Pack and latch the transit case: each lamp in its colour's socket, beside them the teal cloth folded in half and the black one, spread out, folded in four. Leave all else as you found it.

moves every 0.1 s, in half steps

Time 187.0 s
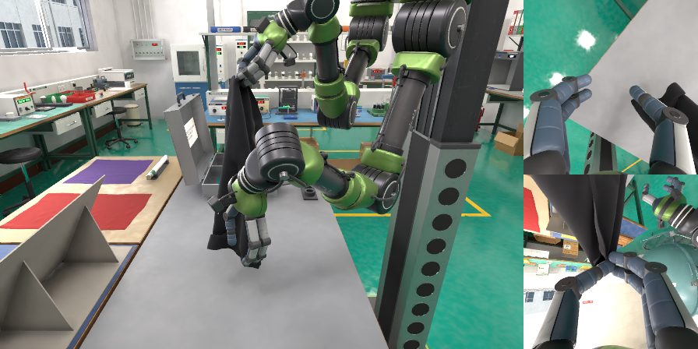C523 R490519435442571460558501418000t500496641i512506644m488507644e558548488 L492596382487599496441496580054t500536646i512465647m488465647e568581421

hold
hold
hold
hold
hold
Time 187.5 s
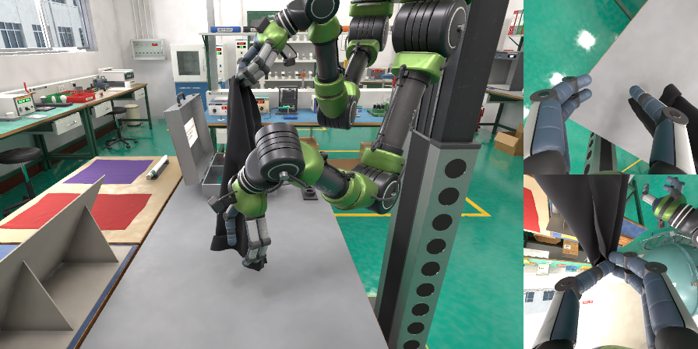C523 R490519435442571460558501418000t500496641i512506644m488507644e558548488 L492596382487599496441496580054t500536646i512465647m488465647e568581421

hold
hold
hold
hold
hold
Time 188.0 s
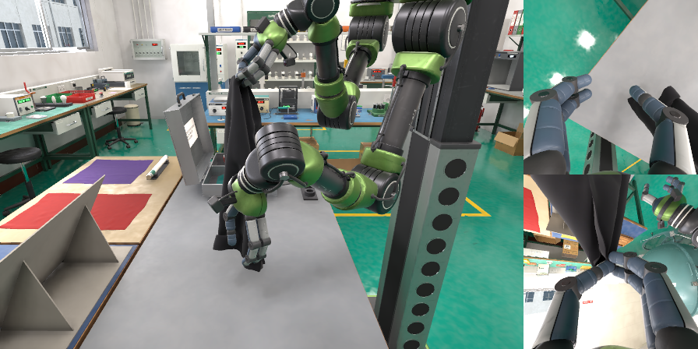C523 R490519435442571460558501418000t500496641i512506644m488507644e558548488 L492596382487599496441496580054t500536646i512465647m488465647e568581421

hold
hold
hold
hold
hold
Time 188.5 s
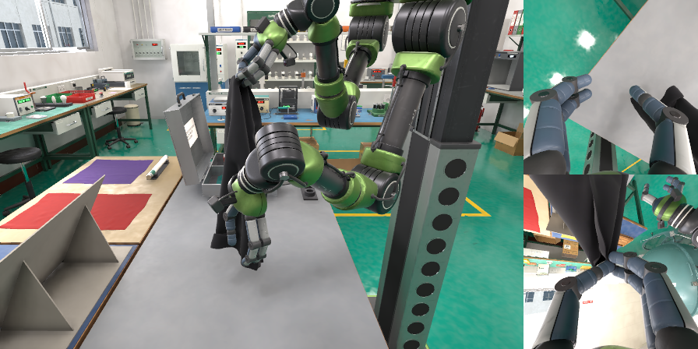C523 R490519435442571460558501418000t500496641i512506644m488507644e558548488 L492596382487599496441496580054t500536646i512465647m488465647e568581421

hold
hold
hold
hold
hold
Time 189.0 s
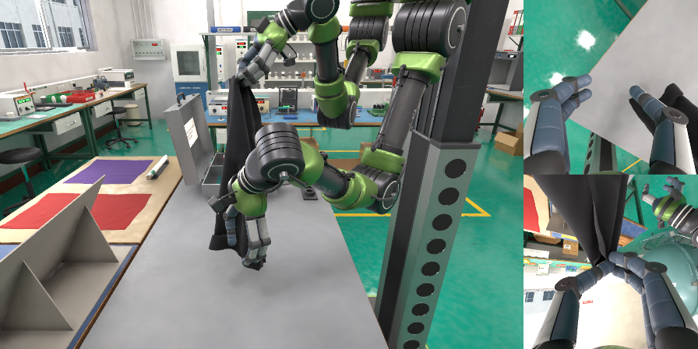C523 R490519435442571460558501418000t500496641i512506644m488507644e558548488 L492596382487599496441496580054t500536646i512465647m488465647e568581421

hold
hold
hold
hold
hold
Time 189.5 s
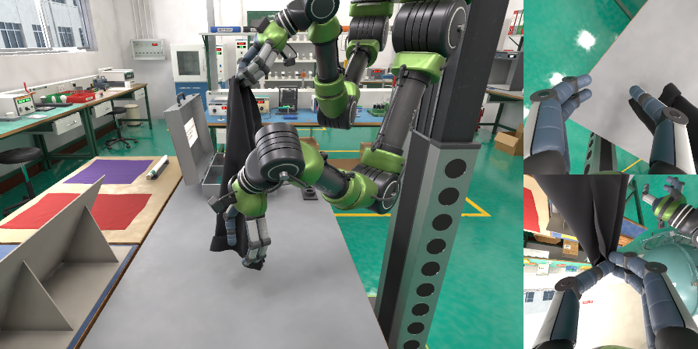C523 R490519435442571460558501418000t500496641i512506644m488507644e558548488 L492596382487599496441496580054t500536646i512465647m488465647e568581421

hold
R462500537505502495500
R422504572513502490500
R385508601518506486500
R373510612520506481500
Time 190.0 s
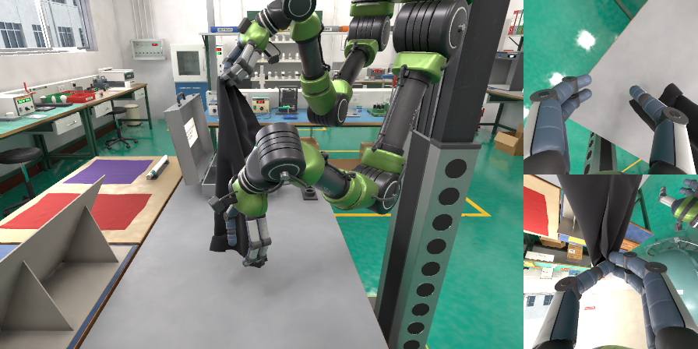C523 R478520445445577466556504417000t500496641i512506644m488507644e551547491 L492596382487599496441496580054t500536646i512465647m488465647e568581421

R369508615522508479500
R371508614521510477500
R373506612523512473500
R375508612523514471500
R375510614520516465500
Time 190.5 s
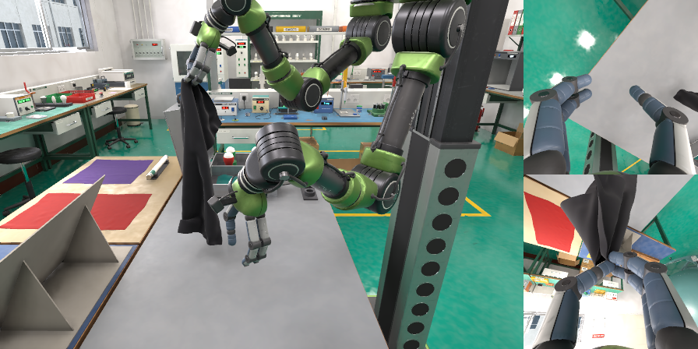C523 R452522467459590483551507414000t500497641i512506644m488507645e532537500 L492596382487599496441496580054t500536646i512465647m488465647e568581421

R383516613520516463500
R430536599517510472500
R487556578516500484500
R546572551514492496500
R580576530513488505500
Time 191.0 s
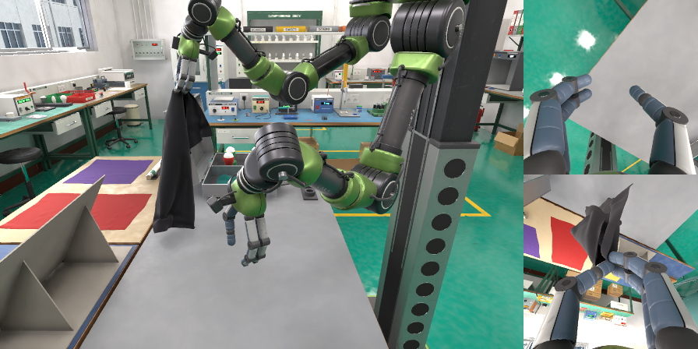C523 R444532484473596495550510414000t500497641i512506644m488507645e523533508 L491596382487599496441496580054t500536646i512465647m488465647e568581421

R597578518509488509500
R601580518509488509500 L502498502
R605584517507490507500
R611588519505490505500
R615590520504490503500
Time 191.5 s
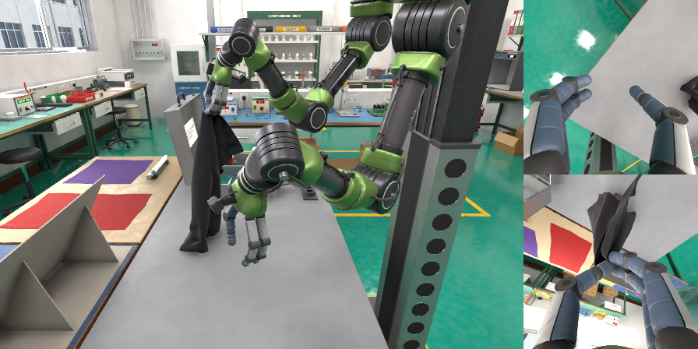C523 R464549487467594497555517418000t500497641i512506644m488507645e540557512 L491596382487599496441496580054t500536646i512465647m488465647e568581421

R619590520502490504500
R619590520502492502500
R619590520500492502500
R617590520498492498500
R615592520498492498500
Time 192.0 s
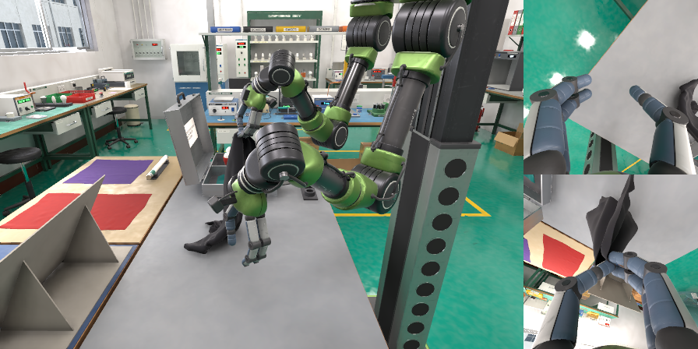C523 R488568491466594495560518422000t500497641i512506644m488507645e561575523 L492596382487599496441496580054t500536646i512465647m488465647e568581421

R613592518495492495500
R611594519495494495500
R607594519493496491500
R603594518493498491500
R597594516492498487500
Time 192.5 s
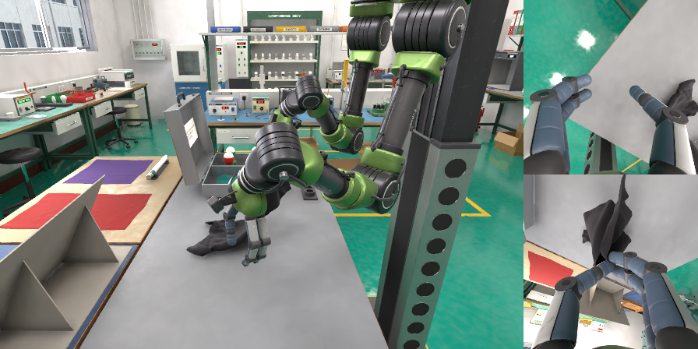C523 R509587494470595490563512424000t500497641i512506644m488507645e581585538 L492596382487599496441496580054t500536646i512465647m488465647e568581421

R595596517492498487500
R593596517492500485500
R593596517492502485500
R593596517494502485500
R595598517496504482500
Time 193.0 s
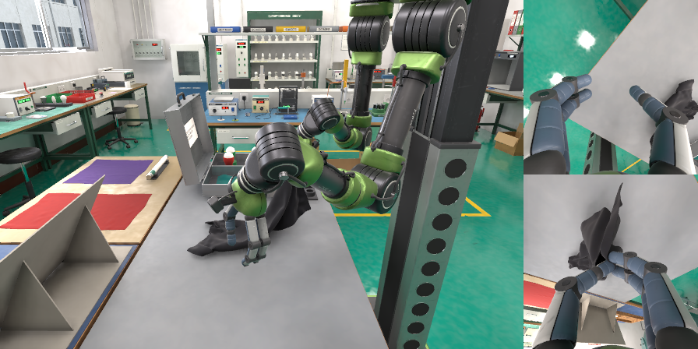C523 R528606497479597486564502423000t500497641i512506644m488507645e595588554 L492596382487599496441496580054t500536646i512465647m488465647e568580421

R595598517496504482500
R595598517498504482500
R593596517500506484500
R593598517502506484500
R592596515502506486500
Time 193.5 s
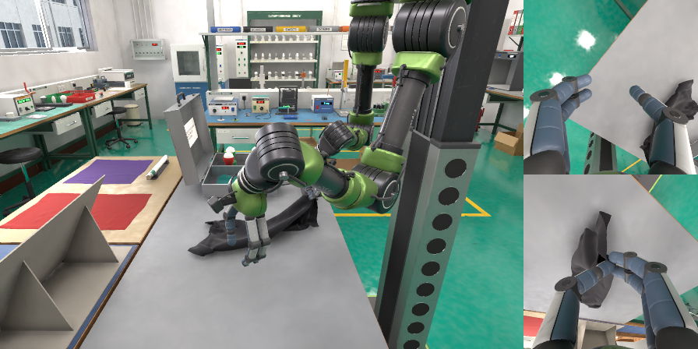C523 R547627499489598486560495421000t500497641i512506644m488507645e602587568 L492596382487599496441496580054t500536646i512465647m488465647e568580421

R592596515502504486500
R588590513504502487500
R582582514507500489500
R572572513509496491500
R564562510509492493500
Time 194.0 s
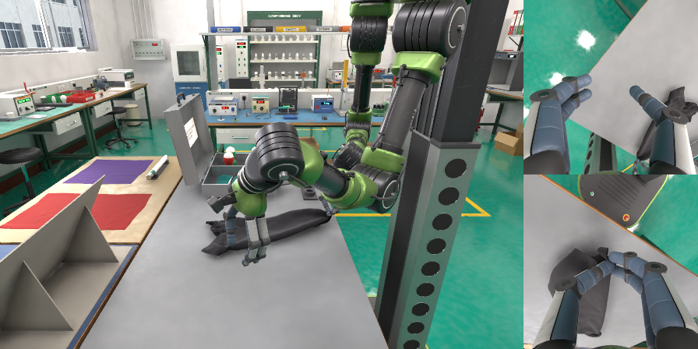C523 R563644502496599490560495420000t500497641i512506644m488507645e602586575 L492596382487599496441496580054t500536646i512465647m488465647e568580421

R543540507
hold
R508506503
hold
R502500502
R502500502
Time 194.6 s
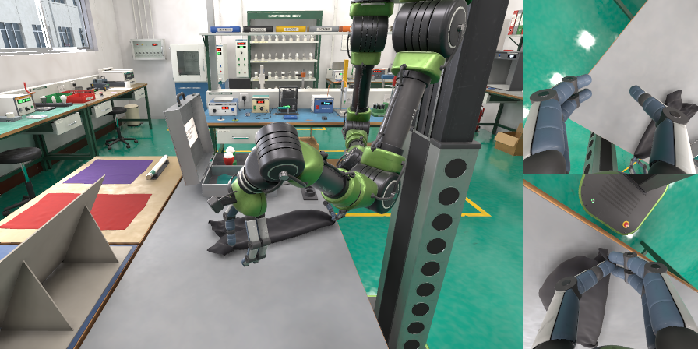C523 R567648503498600492562495421000t500497641i512506644m488507645e600585576 L492596382487599496441496580054t500536646i512465647m488465647e568580421

L495510525500496500500
L482530567502492498500
L471552606501488496500
L463562629503486494500
L462566638503484494500
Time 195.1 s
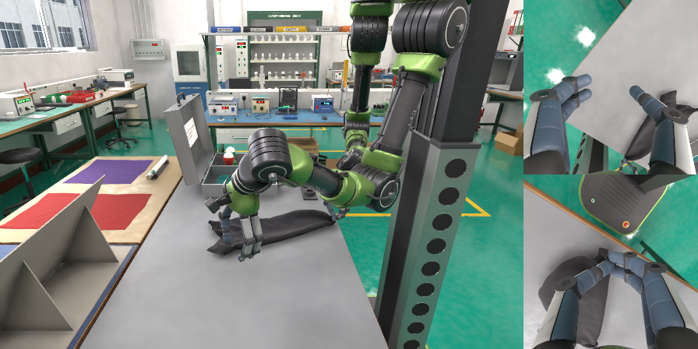C523 R567648502498600492562495421000t500497641i512506644m488507645e600585576 L487603395490599496436496577054t500536646i512465647m488465647e570583428

L461568640503484496500
L463570640503484496500
L463570640503484496500
L460568638503484496500
L461568640503482496500
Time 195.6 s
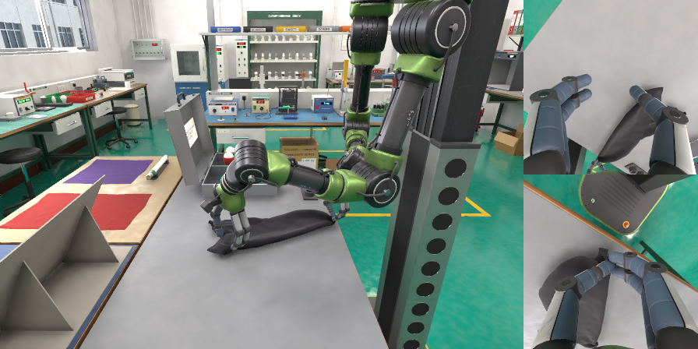C523 R567648503498600492562495421000t500497641i512506644m488507645e600585576 L479617423495600497428498569054t500536646i512465647m488465647e574585438

L460568638503482496500
L461568640503484496500
L460568638503484496500
L460568638504484498500
L468556615504486498500
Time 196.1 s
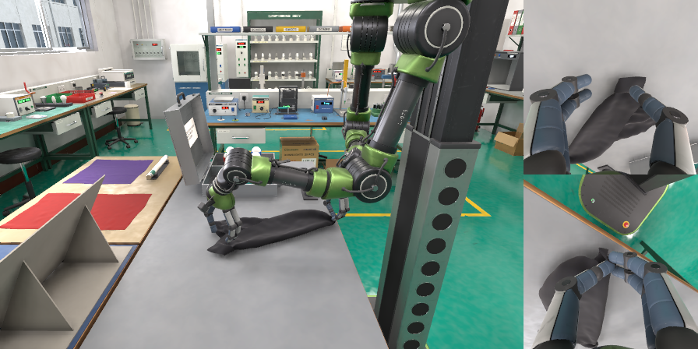C523 R567648503498600492562495421000t500497641i512506644m488507645e600585576 L471631450499600498420500560054t500536646i512465647m488465647e571585444

L481536575
hold
hold
hold
hold
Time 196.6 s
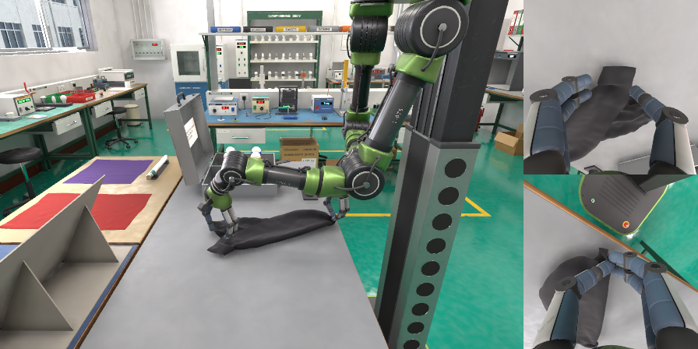C523 R567648503498600492562495421000t500497641i512506644m488507645e600585576 L468636460500600500418500557054t500536646i512465647m488465647e569584446

L500498500
Rt500509495i500492496m500491495
Rt500492502i500506501m500505500
Rt500480505i500517503m500515502
Rt500477505i500518503m500517502
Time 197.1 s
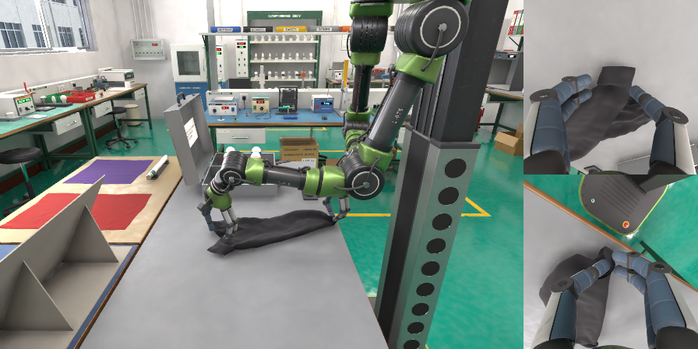C523 R567648503498600492562495421012t500486644i512515646m488514645e600585576 L468636460500600500418500557054t500536646i512465647m488465647e569584446

Ri500515502
Rt500493501i500506501m500507501
Ri500502500m500502500
R500492504t500497500i500504500m500504500
R499454526494496503500m500504500
R496412549487494506500t500497500 L502500502500504500500t500499500i500501500m500501500
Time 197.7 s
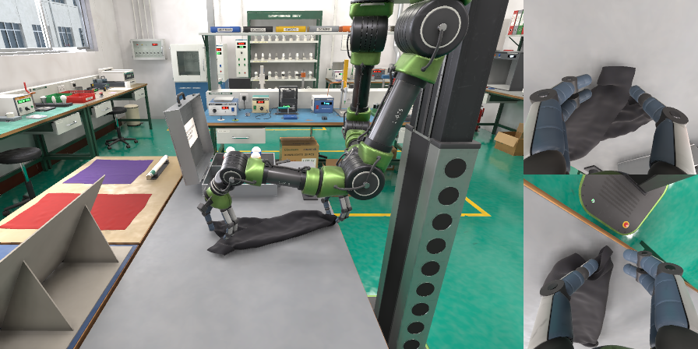C523 R567646503498600492562495422037t500473646i512527647m488526647e601585577 L468636460500600500418500557054t500536646i512465647m488465647e569584446

R481400559481510508500t500496500i500504500m500504500 L501500506500524500500
R462414551475534509500 L497502510500548500500
R446446533471562508500i500502500 L495502513500566500500t500495499i500503499m500504499
R435472516467580508500 L494504513500574500500t500499500i500501500m500501500
R440488505468580506500 L492502513500576500500t500496499i500503500m500504499
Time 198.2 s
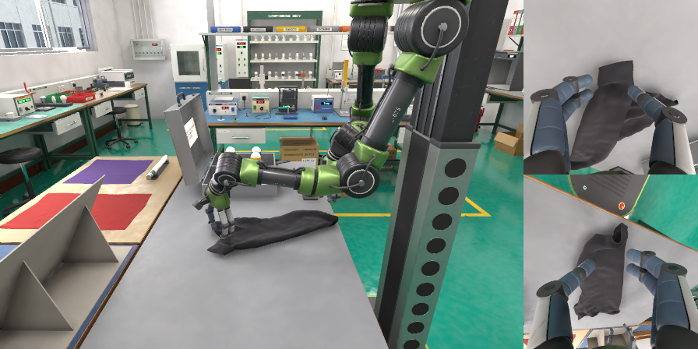C523 R559631512489596476541483411044t500469646i512530647m488530647e610581586 L467636462500600499439501579049t500533645i512467646m488468647e564583446

R448496500472572505500 L492502515502576500500t500499500m500502500
R456500499476562503500 L492502517502578500500t500496500m500503500
R460502499478558501500 L494502517502578500500t500499500i500502500m500501500
R460504499478558501500 L494502517500578500500t500497500i500503500m500503500
R459502497478558499500 L494502517500578500500t500500501i500500501m500500501
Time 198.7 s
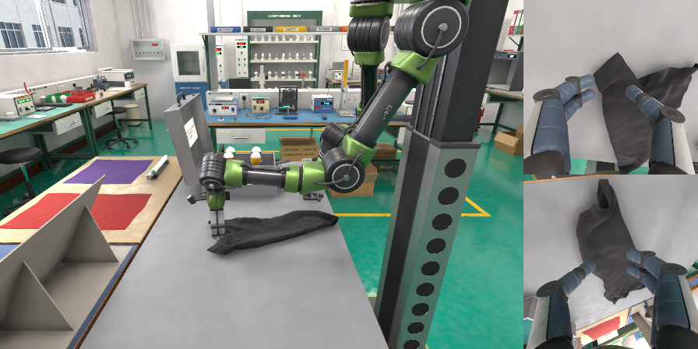C523 R549631512474591468498466406044t500469646i512530647m488530647e615582581 L465637465500600500488500599043t500530645i512470646m488470646e554578446

R459502497478560499500 L494502515500576500500t500496500i500502500m500503500
R459502497477560497500 L494502515502576500500t500499500i500501500m500501500
R461504497477562495500 L494502515502576500500i500502500
R459502497475564495500 L494502515500574500500t500501500
R459502497475566493500 L495500511500554500500i500501500
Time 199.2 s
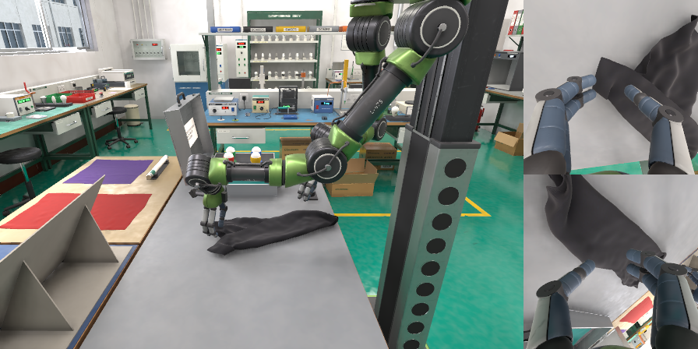C523 R540632511462587468459453422044t500469646i512530647m488530647e615584575 L464638468499600500541500591040t500529645i512472647m488472647e543572447

R459502497477568491500
R459502495476568489500
R459500495478568487500
R459502495478570487500
R459500495478570485500t500499500i500501500m500501500
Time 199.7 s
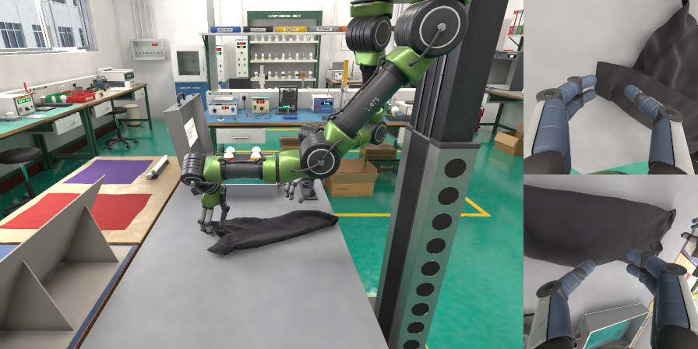C523 R531632510454585474426448458044t500469646i512530647m488530647e612585568 L463638469499600500553500585040t500529645i512472647m488472647e540570448

R459502495480570484500
R459500497479568480500
R457500497481566480500
R457500497483566478500
R457500495485564478500
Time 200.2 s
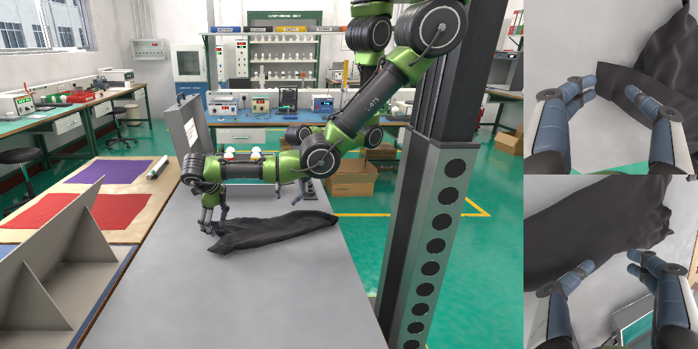C523 R522633510456588485410456505046t500468646i512531647m488531647e606587561 L463638469499600500552500585040t500529645i512472647m488472647e540570448

R457500495489562475500
R457500495489560475500
R453500496490560471500
R441502495494570465500
R427502493498580454500
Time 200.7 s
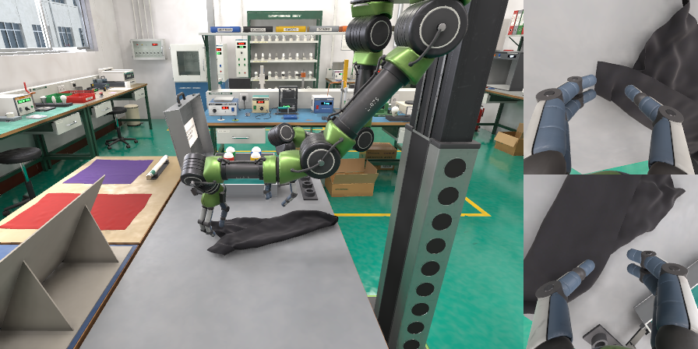C523 R513633509469595495415475547046t500468646i512531647m488531647e593588554 L463638469499600500552500585040t500529645i512472647m488472647e540570448

R414502492506584447500
R408502491509586444500
R408500493505592459500
R413500495500604480500
R417502496498612496500 L504498501
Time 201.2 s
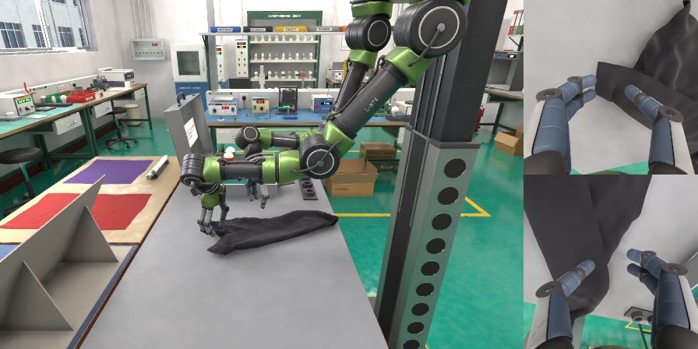C523 R495634507502600507455495589046t500468646i512531647m488531647e569584546 L463639468500600500552500585040t500529645i512472647m488472647e540570448

R419502496497616504500t500499500i500501500m500501500
R417502494497618508500
R415504494497618508500
R413504495497618510500
R413504495497618510500
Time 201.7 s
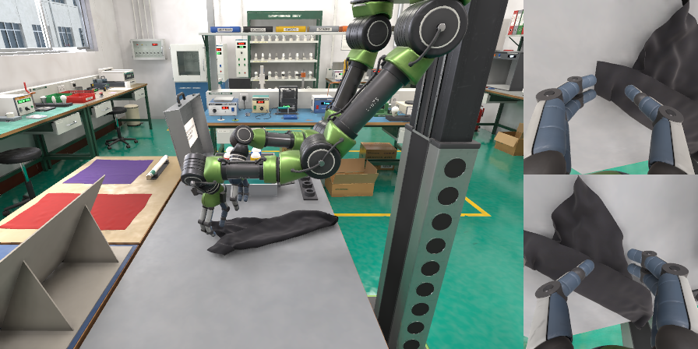C523 R478635506504600503534496594047t500467646i512532647m488532647e565582546 L463638469499600500552500585040t500529645i512472647m488472647e540570448

R415504494497618510500
R419502494497612510500
R441500495497580510500
R467498496499544508500
hold
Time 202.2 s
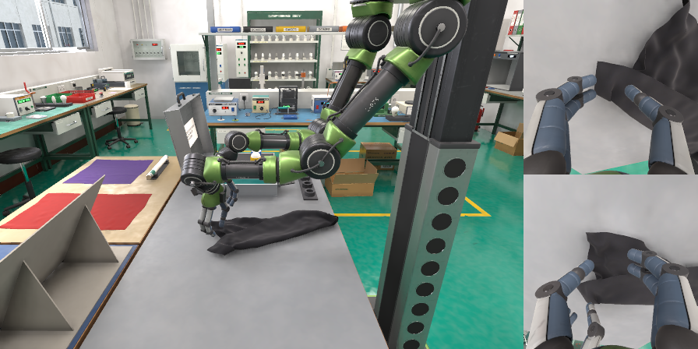C523 R463636505501600499585500552048t500467646i512532647m488532647e560580543 L463639469499600500552500585040t500529645i512472647m488472647e540570448

hold
hold
hold
R500540498500502500500t500503499i500498499m500498499 L506534503500508500500
R497578494t500506499i500495499m500495499 L509570507498516500500
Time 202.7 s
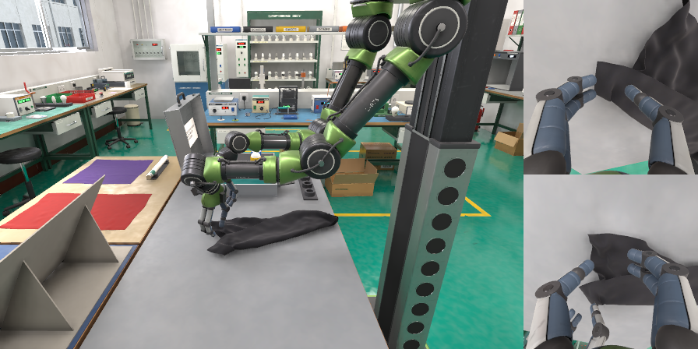C523 R463637505500600500586501551047t500467646i512531647m488531647e560580543 L463639469499600500553500585040t500529645i512472647m488472647e540570448

R497600494t500502500i500498500m500498500 L509586507
R498592498 L507578505
R502570500 L502558502500504500500
R502546502i500501500m500501500 L504540501
R504526500t500499500 L504522500
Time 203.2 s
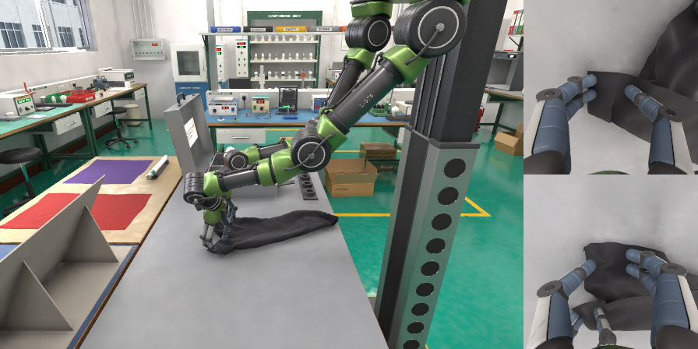C523 R462654504500600500587500550043t500470645i512529647m488529647e557579542 L464654470500600500559500581040t500529645i512472647m488472647e534565449

hold
hold
hold
Lm500501500
hold
Rt500503500i500498500m500498500 Lt500497500i500503500m500502500
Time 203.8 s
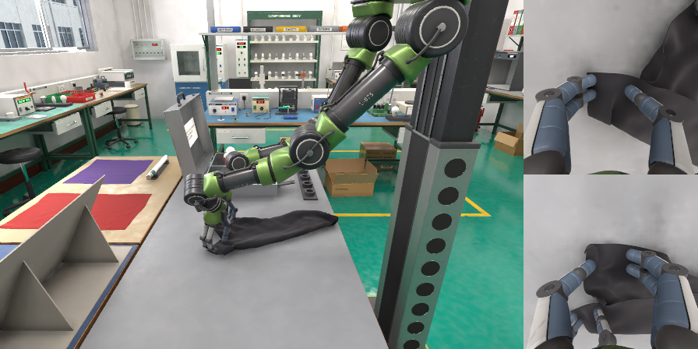C523 R462655504500600500587500550043t500470645i512530646m488530646e557579541 L464655470500600500559500581040t500529645i512472647m488472647e533564449

R504504501t500510498i500493499m500492499 L504504500t500491498i500508499m500507499
R504502501500498500500t500519494i500485497m500485497 Lt500482494i500515496m500514496
R502502500t500528489i500477494m500477494 Lt500473489i500523493m500522493
Rt500524489i500477493m500477493 L506502501t500475489i500522492m500522492
Rt500515495i500484496m500485496 L504498502500502500500t500485495i500514496m500515496
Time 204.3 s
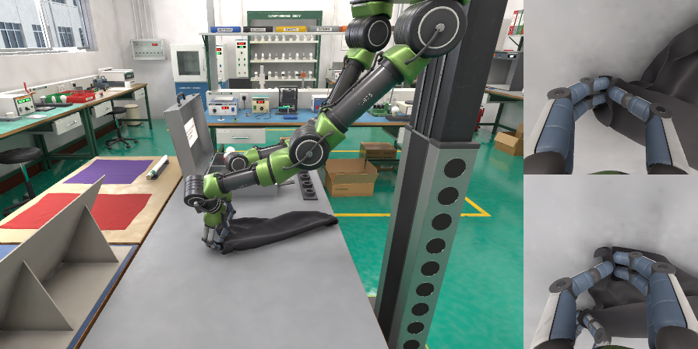C523 R462655504500600500586500551000t500495637i512511641m488511642e557579541 L464656469500600500559500581000t500505637i512490642m488489641e533564449

Rt500505500i500493499m500493499 Lt500495500i500507499m500508499
Rt500500503i500497501m500497501 Lt500498501i500504500m500504500
R502498502500498500500t500501502i500496500m500496500 Lt500498501i500505500m500505500
Rt500499502i500497500m500497500 Lt500499501i500504500m500503500
Rt500503500i500495499m500495499 Lt500496500i500506499m500506499
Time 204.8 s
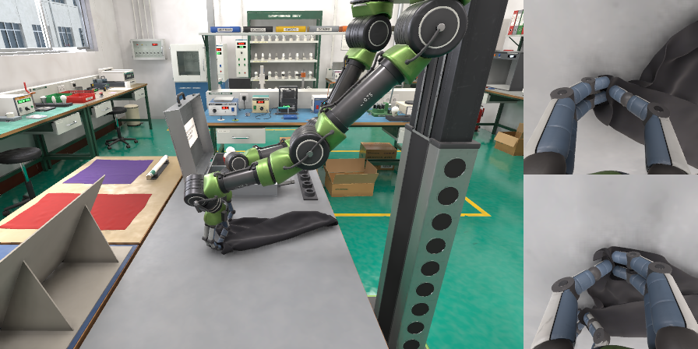C523 R462655504500600500586500551000t500493641i512510644m488509644e557579542 L464655470500600500559500580000t500507640i512490644m488490644e533564450

Rt500503500i500496499m500496499 L504498500500502500500
Rt500510496i500490497m500491497 Lt500488494i500512495m500512495
Rt500518490i500484493m500484493 Lt500483491i500517493m500517493
R502500500500498500500i500483492 Lt500482490i500517492m500517492
Rt500518489i500483492m500484492
Li500517492m500517492
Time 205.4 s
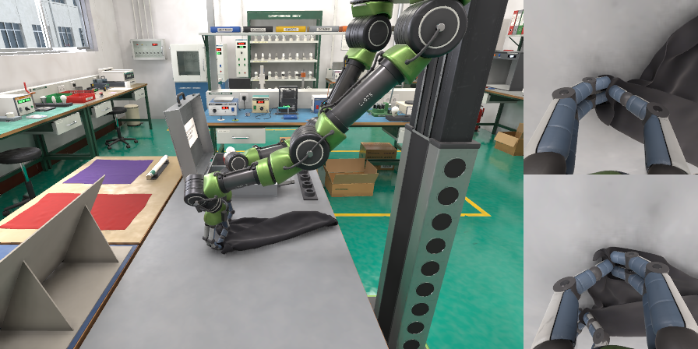C523 R462655504500600500585500552000t500495641i512508644m488507644e557579542 L464655469500600500560500580000t500506641i512491644m488491644e533564450

Rm500484493 Lt500482490
Rt500518490
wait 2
R500468502 L498466500500482500500
R496434502 L494434499500464500500
R490404503 L490404497500450500500
R490394503t500518489 L492394497500444500500
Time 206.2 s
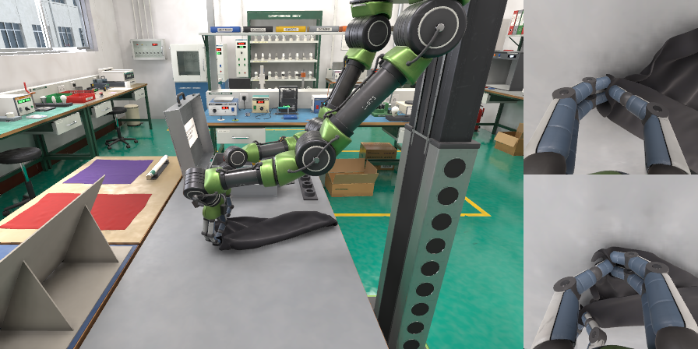C523 R461648504500600500585500552000t500495641i512508644m488506644e558579542 L463648469500600499548500588000t500506641i512491645m488492644e539569449

R489392505 L494392497500442500500
R489394505500498500500 L492392497500440500500
R489394505 L490392499502440500500
R488394503 L490392499502440502500
R490394503 L490394499500440500500
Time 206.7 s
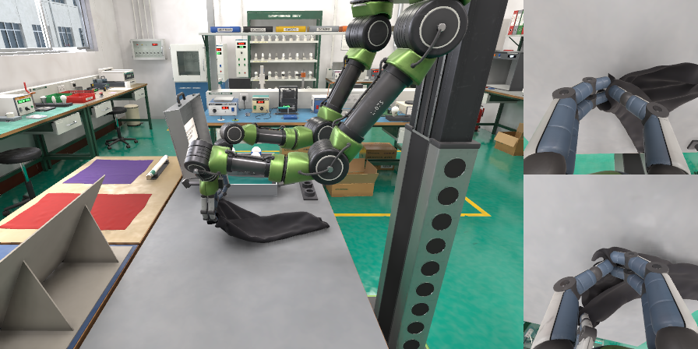C523 R459626505499600500585501553000t500495641i512508644m488506644e556579542 L461626469500600500508500600000t500506641i512491645m488492644e546574447

R490398503 L492398499500444500500
R494424503 L494426499500460500500
L498458500
hold
hold
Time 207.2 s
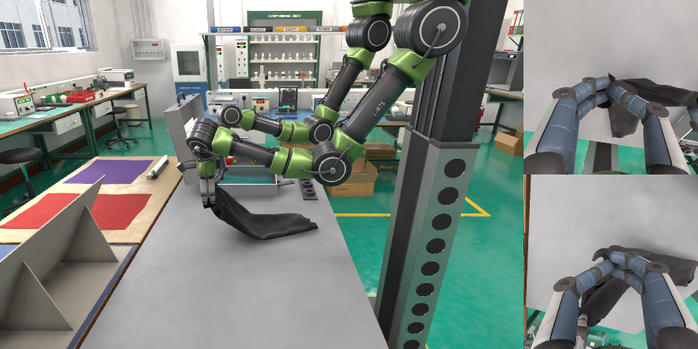C523 R457613505500600500585500553000t500495641i512508644m488506644e553577541 L459613468500600500483500599000t500506641i512491645m488492644e547575447

hold
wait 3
R500498502
hold
L502498500500498500500
hold
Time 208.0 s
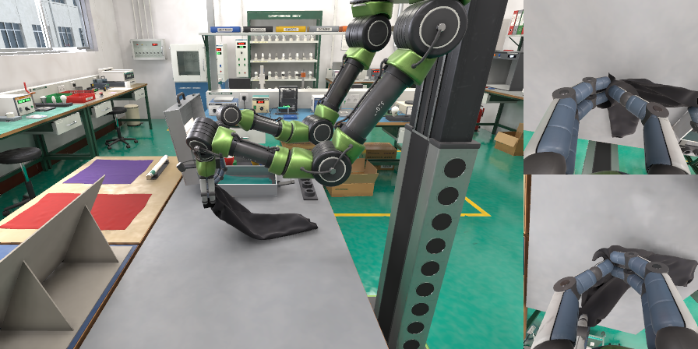C523 R457613506500600500585500553000t500495641i512508644m488506644e553577541 L459613468500600500482500598000t500506641i512491645m488492644e547575447

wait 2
Lt500487493i500514494m500513494
Lt500491496i500510496m500509496
Lt500493498i500508497m500507497
L502498500t500495499i500506498m500505498
L502498486500492500500t500497500i500505498m500504499
L504496469500482500500i500505498
L505496457500472500500t500498500m500504499
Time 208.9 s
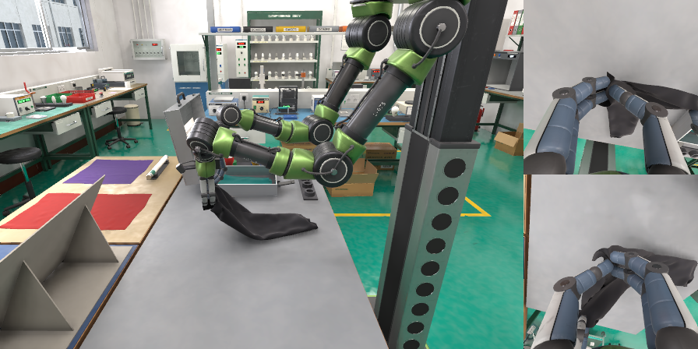C523 R457613506500600500585500553000t500495641i512508644m488506644e553577541 L459613466500600500477500597000t500506642i512490645m488491645e548575446

L506494451500470500500
L506494451500468500500i500505499
L506496451500470500500
L504496451498468502500
L504496451498470502500
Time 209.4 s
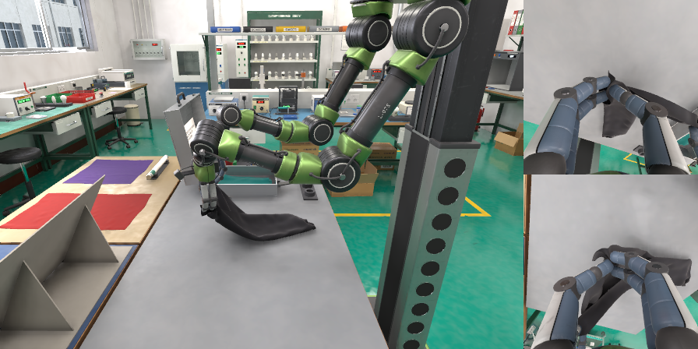C523 R457613506500600500585500553000t500495641i512508644m488506644e553577541 L460612456500600500456500590000t500507643i512491646m488491646e552577443

L504494451498468500500
L505496455500470500500
L504496467500478500500
hold
Lt500498500
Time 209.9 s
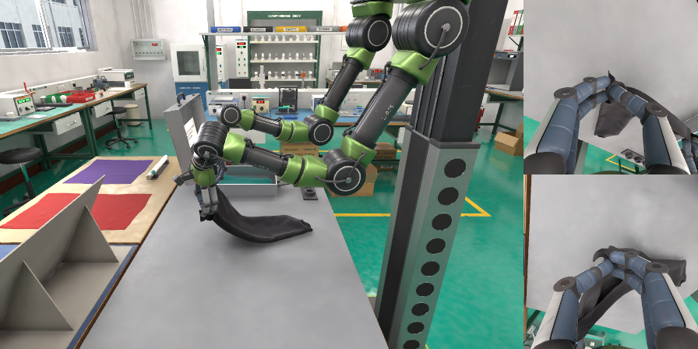C523 R457613506500600500585500553000t500495641i512508644m488506644e553577541 L460611449500600500442500582000t500507643i512491646m488491646e554578441

hold
hold
Lt500497499
hold
hold
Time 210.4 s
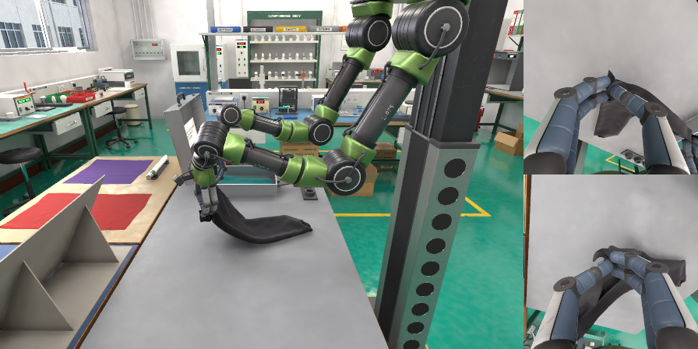C523 R457613506500600500585500553000t500495641i512508644m488506644e553577541 L461611448500600500442500582000t500507643i512491646m488491646e554578441

L502498502
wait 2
R480450500 L486452502500490500500t500490496i500510496m500509497
R456404501 L470406500500480500500t500482490i500517492m500516493
R436362502 L456368499500472500500t500478486i500521489m500520490
R430352503 L452356500500470500500t500477486
R428348503 L452354500500468500500i500521489
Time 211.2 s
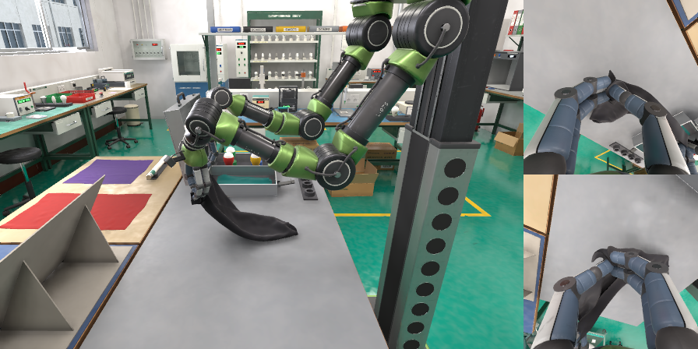C523 R449596505500600500585500553000t500495641i512508644m488506644e542570539 L455595448500600500433500574000t500506643i512491646m488493645e546574441

R428346503 L450352500500468500500
R428346503 L446352501500468500500
R430346503 L439350499500470500500
R428348501 L434350500500470500500
R426348501 L430348501500470502500
